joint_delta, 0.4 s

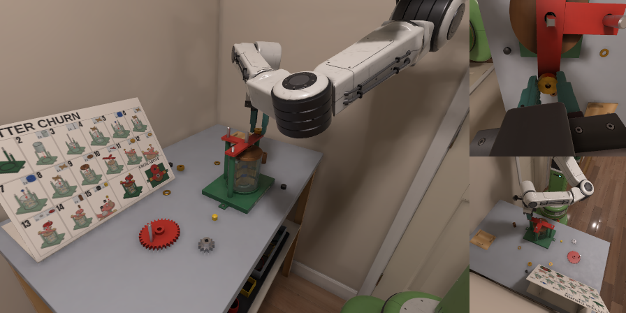R joints -71 66 91 121 -68 -102 -150, 672 50 196, 0 0 -100, 97 22 0, 27. Torso joints 580. Base. Camera 359 724 472, 45 -76 -46, -84 -53 6

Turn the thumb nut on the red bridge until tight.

R504548531502472549806473 T498 B500500500
